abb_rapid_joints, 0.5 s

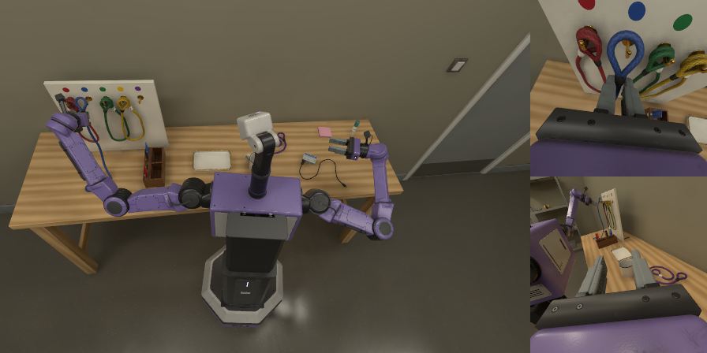R joints 127 116 71 117 137 93 -96, 354 -333 306, 20 98 -6, 98 -20 0, 42. L joints 152 109 87 84 46 108 -54, 364 729 346, 81 15 -56, 18 -98 0, 15. Torso joints 658. Base. Camera -535 68 1283, 57 -8 -82, 1 -99 11
T_ROB_R: MoveAbsJ [127.0,115.6,71.3,116.6,136.8,93.5,-96.4], vmax, fine, tool0;
T_ROB_R: g_MoveTo 42.0;
T_ROB_L: MoveAbsJ [151.5,108.7,86.9,83.7,45.6,107.9,-53.8], vmax, fine, tool0;
T_ROB_L: g_MoveTo 15.5;
Set_torso [658.4];
Set_base [0.0,0.0,0.0];

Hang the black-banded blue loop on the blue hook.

T_ROB_L: MoveAbsJ [152.7,109.6,81.2,85.0,48.4,101.6,-49.7], vmax, fine, tool0;
T_ROB_L: g_MoveTo 0.0;
